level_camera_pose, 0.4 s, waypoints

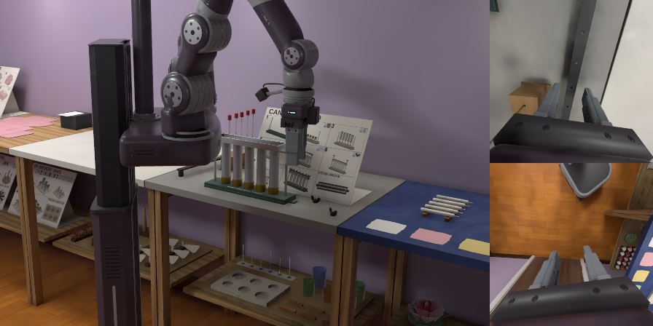R 117 334 1290, 0 100 0, 34 0 94, 47. L -142 589 2303, 0 100 -1, -77 0 63, 44. Base. Camera 649, 0 26 97, 100 -1 0
R529583572500600500534500594047 L465647826500600499423500563044 B500500500

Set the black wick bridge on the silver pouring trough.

R529583572500600500533500595047 L465649826
